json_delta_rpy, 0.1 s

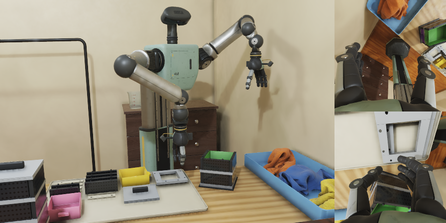R 378 -286 122, -5 5 -100, -82 56 7, 35, tips 0 -27 145, 23 25 147, 0 25 147, -23 25 147. L 482 202 446, 0 0 -100, 0 -100 0, 126, tips 0 76 145, 23 -74 147, 0 -74 147, -23 -74 147. Base. Camera 1373 -1315 607, -71 68 -17, 69 72 -3

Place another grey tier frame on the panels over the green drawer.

{"right": {"position": {"x": -5.4, "y": -11.9, "z": -11.4}, "grip": 0.28}}
